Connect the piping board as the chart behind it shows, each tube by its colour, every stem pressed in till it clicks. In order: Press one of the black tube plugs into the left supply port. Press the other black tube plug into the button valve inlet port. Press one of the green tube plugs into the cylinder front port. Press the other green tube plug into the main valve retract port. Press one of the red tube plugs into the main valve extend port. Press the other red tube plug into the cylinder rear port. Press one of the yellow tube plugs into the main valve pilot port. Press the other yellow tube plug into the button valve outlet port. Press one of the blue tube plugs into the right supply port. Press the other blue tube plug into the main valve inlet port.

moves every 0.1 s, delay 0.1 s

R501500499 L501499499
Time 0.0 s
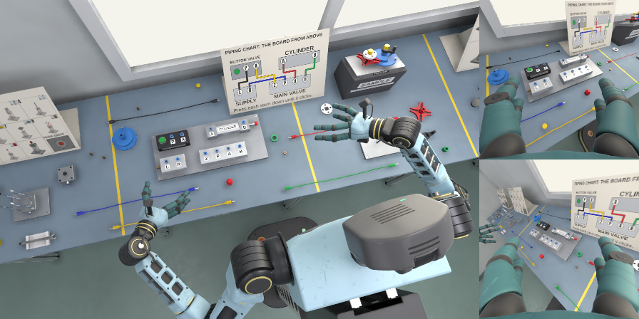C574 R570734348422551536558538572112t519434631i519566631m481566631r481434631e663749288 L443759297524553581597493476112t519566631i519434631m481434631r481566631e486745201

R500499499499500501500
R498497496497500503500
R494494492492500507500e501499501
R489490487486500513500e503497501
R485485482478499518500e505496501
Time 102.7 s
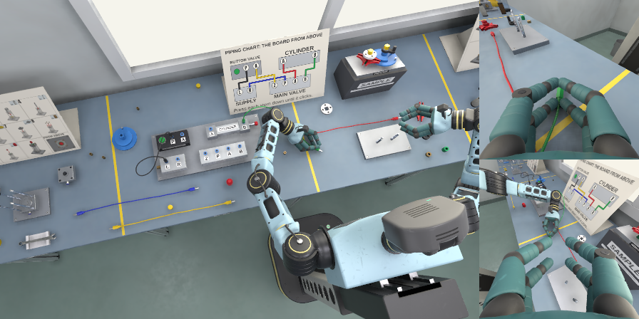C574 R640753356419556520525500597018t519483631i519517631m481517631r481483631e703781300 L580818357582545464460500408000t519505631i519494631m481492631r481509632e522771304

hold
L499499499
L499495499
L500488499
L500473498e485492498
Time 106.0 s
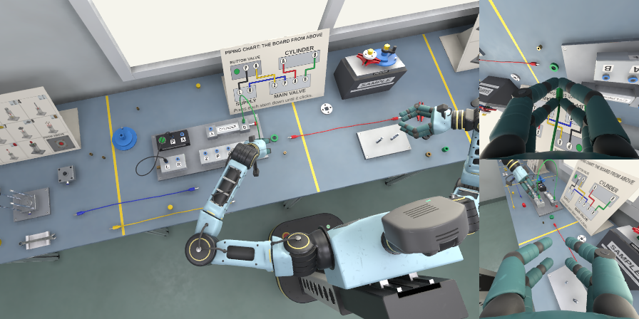C574 R640753356419556520525500597018t519483631i519517631m481517631r481483631e703781300 L519789347525586545404527502000t519505631i519494631m481492632r481509632e476747252

L452510501496495523500
L469522506496496513500
L485521505
hold
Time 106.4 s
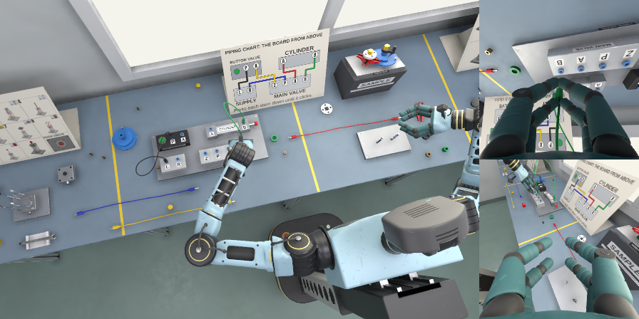C574 R640753356419556520525500597018t519483631i519517631m481517631r481483631e703781300 L503793348499590543400501497000t519505631i519494631m481492632r481509632e475746252

hold
hold
hold
L500500500
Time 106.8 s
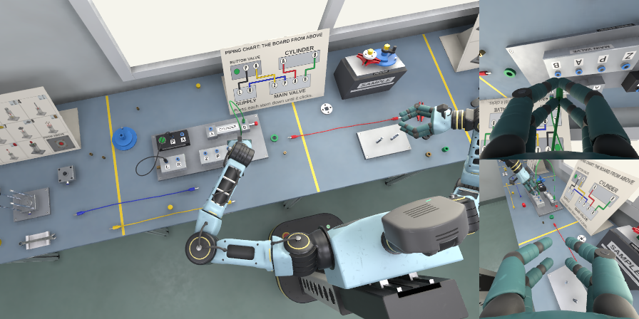C574 R640753356419556520525500597018t519483631i519517631m481517631r481483631e703781300 L502795348498590543400500496000t519505631i519494631m481492632r481509632e476747253

hold
hold
hold
hold
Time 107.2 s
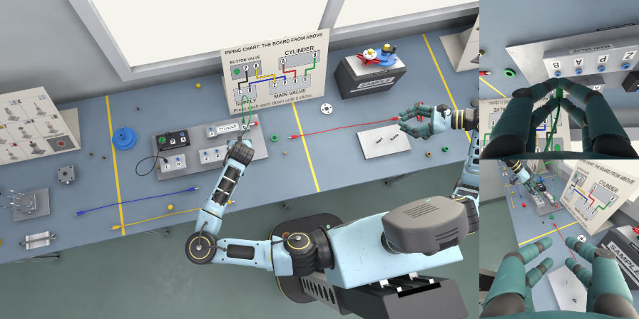C574 R640753356419556520525500597018t519483631i519517631m481517631r481483631e703781300 L502795348498590543400500496000t519505631i519494631m481492632r481509632e476747253

hold
hold
L502508499500500498500
L503516499500500497500
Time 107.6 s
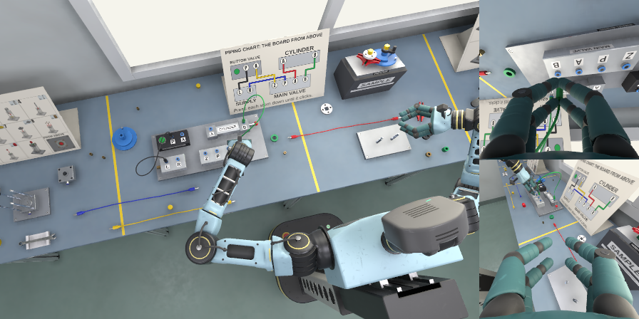C574 R640753356419556520525500597018t519483631i519517631m481517631r481483631e703781300 L502795348499590543400501496000t519505631i519494631m481492632r481509632e476747253

L503518499
L501514499
L501511499500500499500
L501509500
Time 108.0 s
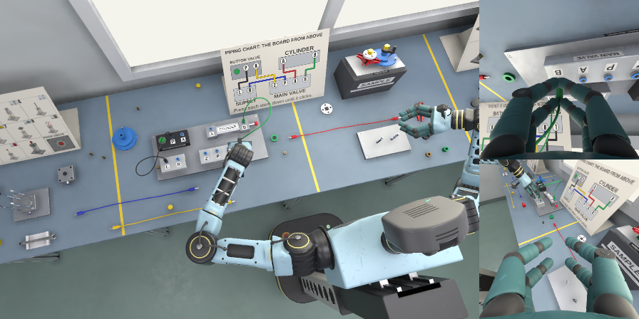C574 R640753356419556520525500597018t519483631i519517631m481517631r481483631e703781300 L503801348501591542400503496000t519505631i519494631m481492632r481509632e476749253

L501509500
L500511500
L499512499
L499512500
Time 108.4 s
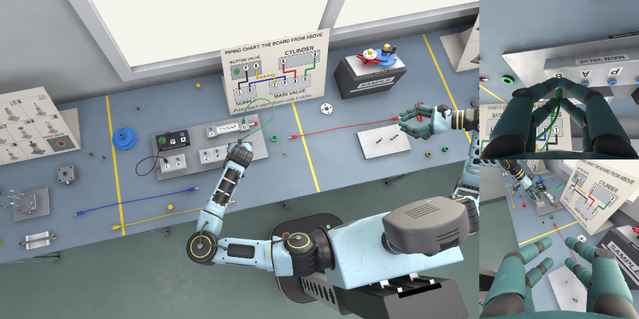C574 R640753356419556520525500597018t519483631i519517631m481517631r481483631e703781300 L503804349501590543400503496000t519505631i519494631m481492631r481508631e476750253

L500513499
L500513500
L500513500498500500500
hold
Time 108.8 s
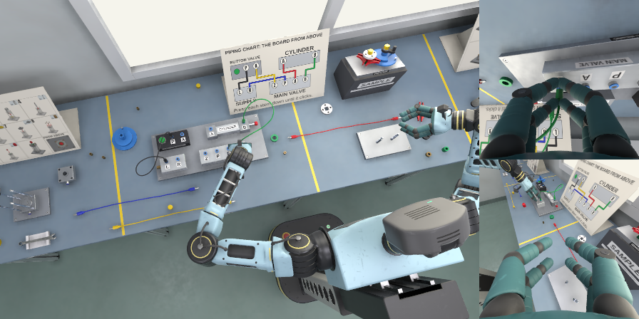C574 R640752356419556520525500597018t519483631i519517631m481517631r481483631e703781300 L503805348501590544400503496000t519505631i519494631m481492631r481508631e476750253

hold
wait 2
L500503500499500500500r500487495
L500498500500500500500t500497498i500507496m500508496r500492497
L500497500t500506499i500497498m500498498r500502499
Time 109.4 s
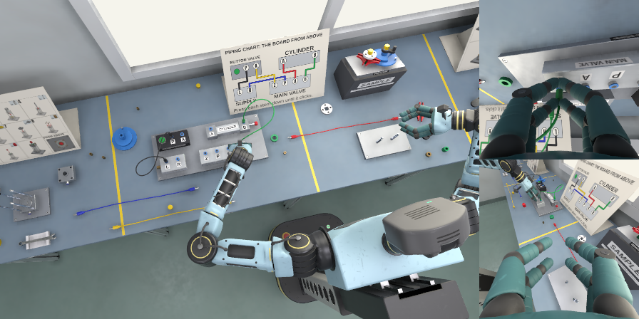C574 R640753356419556520525500597018t519483631i519517631m481517631r481483631e703781300 L503805348500590544400503496000t519505631i519493631m481492631r481508631e476750253

L500496498t500511500i500490500m500492500r500508500
L500486489500499497500t500511500m500491500r500509500
L501476480501497494500t500507501i500492501
L501473477502492485500
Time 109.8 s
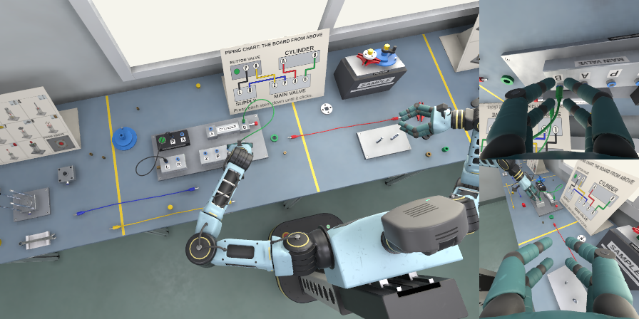C574 R640753356419556520525500597018t519483631i519517631m481517631r481483631e703781300 L503801346502589545400506494015t519516631i519485631m481484631r481516631e475746249

L502476479503487476500m500499500r500501500
L502481484501484470500
L502483487498483468500
L502485488494481467500
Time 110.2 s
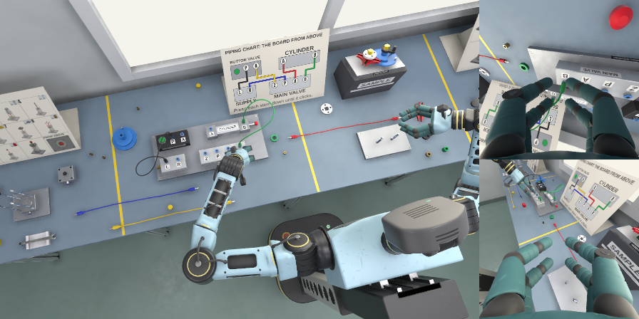C574 R640752356419556520525500597018t519483631i519517631m481517631r481483631e703781300 L504794339522585548410536478018t519517631i519483631m481483631r481517631e475735239

L502486488490479467500
L503488487487476467500
L503489488484475467500
L504491488482473469500
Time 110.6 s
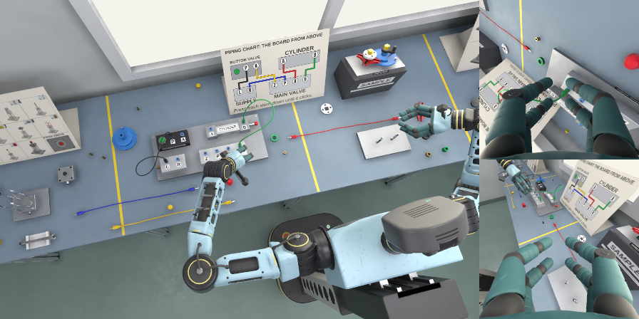C574 R640752356419556520525500597018t519483631i519517631m481517631r481483631e703781300 L505790336540580545435559452018t519517631i519483631m481483631r481517631e476731236

L503493489481473471500e501499495
L503495490481472473500
L502495491481472474500
L502495492481472475500
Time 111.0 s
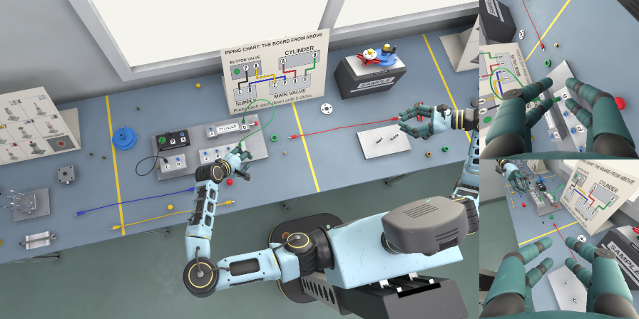C574 R640753356419556520525500597018t519483631i519517631m481517631r481483631e703781300 L506787332552574543479560423018t519517631i519483631m481483631r481517631e476729234

L501496492480472475500
L500497492480471475500
L500497491480471475500
L500498491481472477500
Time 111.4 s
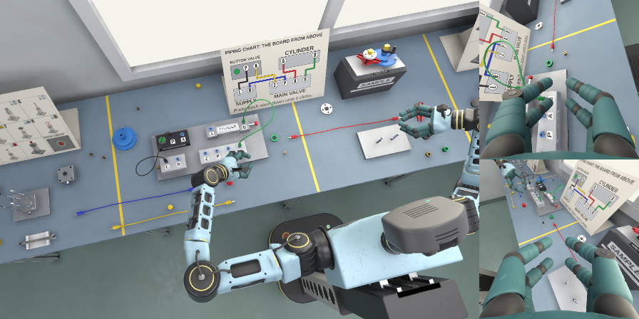C574 R640753356419556520525500597018t519483631i519517631m481517631r481483631e703781300 L507786330558568545525538411018t519517631i519483631m481483631r481517631e477727232

L500498490482474479500
L499499491484478482500
L499499492487482484500
L499500495492489490500
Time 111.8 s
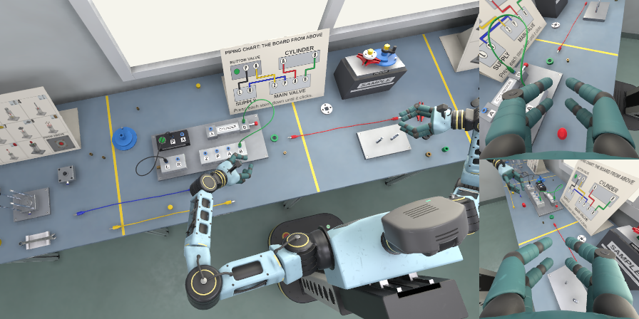C574 R640753356419556520525500597018t519483631i519517631m481517631r481483631e703781300 L506785327560563549558508419018t519517631i519483631m481483631r481517631e479723229

hold
L500500498
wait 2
L501499499
hold
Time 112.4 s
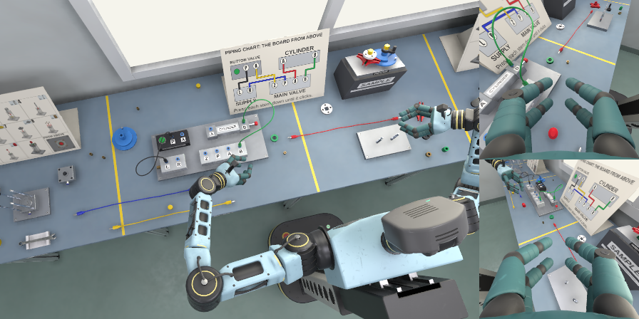C574 R640753356419556520525500597018t519483631i519517631m481517631r481483631e703781300 L506785326560562550564500423018t519517631i519483631m481483631r481517631e479721228

L502499499
hold
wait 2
L501500499 B500501500
B498507500
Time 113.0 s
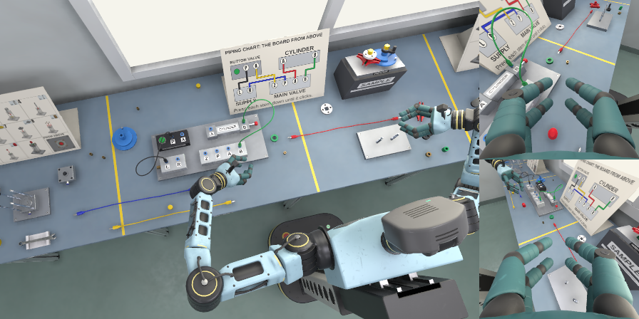C574 R640753356419556520525500597018t519483631i519517631m481517631r481483631e703781300 L506785326560562550564500423018t519517631i519483631m481483631r481517631e479721228

B494519500
B489532499
B485543499
B483552499
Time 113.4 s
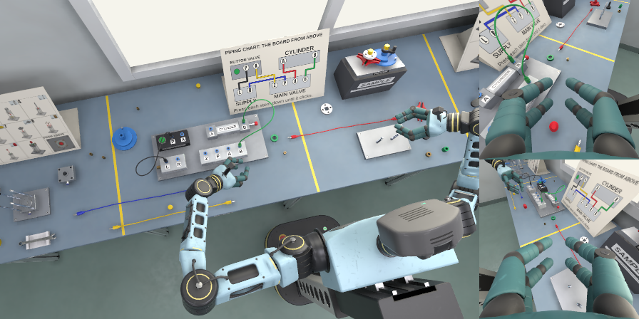C574 R634753353419555520525501597018t519483631i519517631m481517631r481483631e696781296 L501785322560562550564500423018t519517631i519483631m481483631r481517631e473721224

B482557499
B481557499
B482555499
B484549499
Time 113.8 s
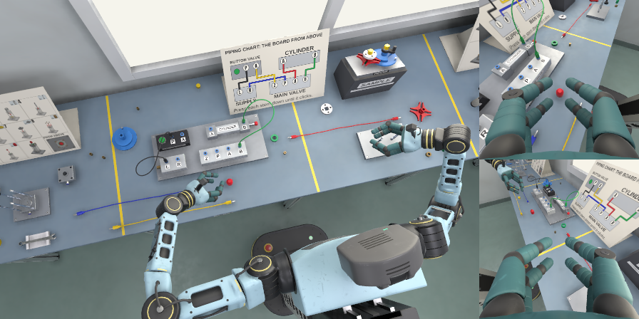C574 R612752339420556521525500597018t519483631i519517631m481517631r481483631e675781283 L478786309561562550564500423018t519517631i519483631m481483631r481517631e451721211

B487540500
B491529500
B495516500
hold
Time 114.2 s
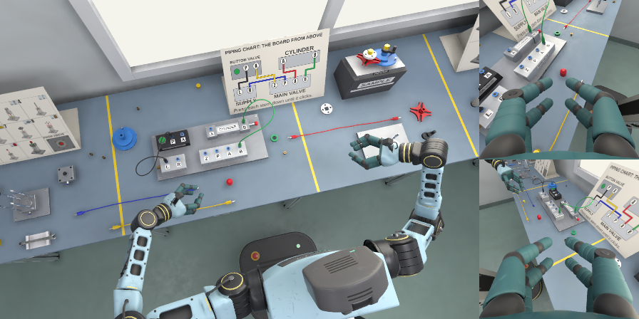C574 R595752329420556521525500597018t519483631i519517631m481517631r481483631e659781273 L462786299561561550563500423018t519517631i519483631m481483631r481517631e435721202

hold
hold
hold
hold
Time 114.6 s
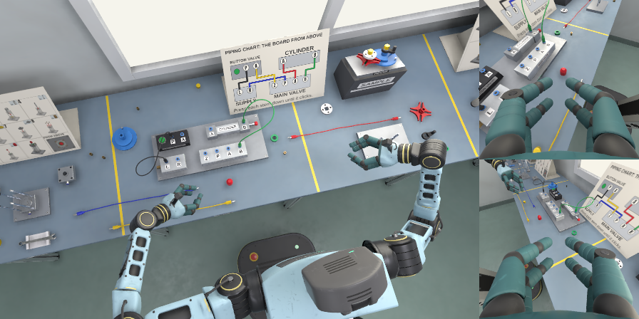C574 R596753329419555521525500597018t519483631i519517631m481517631r481483631e658781272 L462785299560562550563500423018t519517631i519483631m481483631r481517631e434721201

hold
hold
hold
R493514511500497501500 L488491497
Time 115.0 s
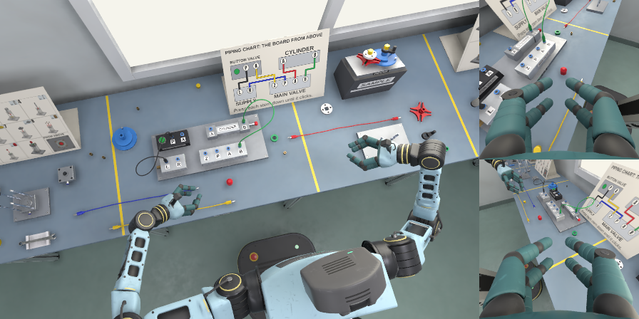C574 R595752329420556521525500597018t519483631i519517631m481517631r481483631e658781272 L461786299561562550564500423018t519517631i519483631m481483631r481517631e434721201

R483529522500494502500 L473482494
R474543533501491503500 L461475492e503500491
R471550539501489503500 L459474491
R469553542501487503500 L462476492
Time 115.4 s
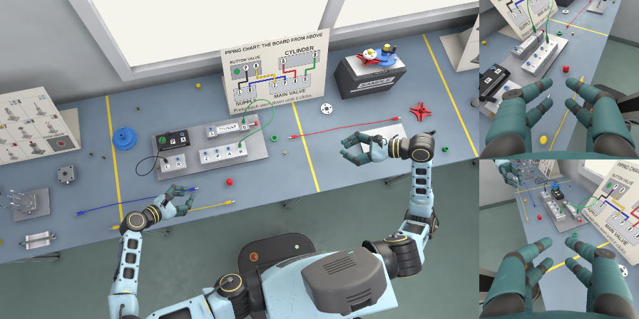C574 R589763337417553514517501599018t519483631i519517631m481517631r481483631e653783275 L452779297561562550564500423018t519517631i519483631m481483631r481517631e435721199

R469554542501486503500 L468479493
R470552540501486504500 L480486495
R472549538501487504500
R474545535501489503500
